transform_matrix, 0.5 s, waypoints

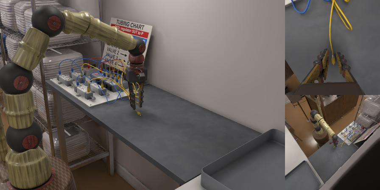R 563 29 48, 0 0 -100, 97 -26 0, 24. Camera -170 -1027 635, 54 75 -39, 81 -59 0
matrix: 0.262 0.965 0.000 0.563 0.965 -0.262 0.001 0.029 0.001 0.000 -1.000 0.048; gripper: 0.024

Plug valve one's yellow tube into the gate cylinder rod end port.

matrix: 0.224 0.975 -0.002 0.560 0.975 -0.224 -0.001 0.015 -0.002 -0.002 -1.000 0.022
